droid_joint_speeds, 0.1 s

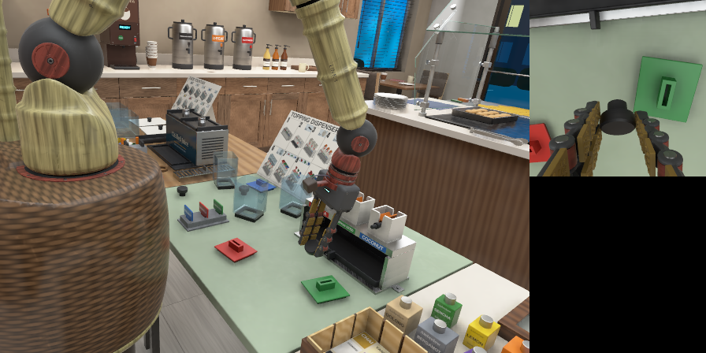R joints 34 30 40 84 12 36 -33, 473 -261 868, -7 19 -98, -21 -96 -17, 36. Torso joints 332. Base. Camera -195 -728 1337, 67 65 -36, 72 -69 8

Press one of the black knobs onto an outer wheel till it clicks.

[0.33, -0.53, 0.59, -0.02, 1.77, -0.46, -1.85, 0.80, 0.000, 0.000, 0.000, 0.00]
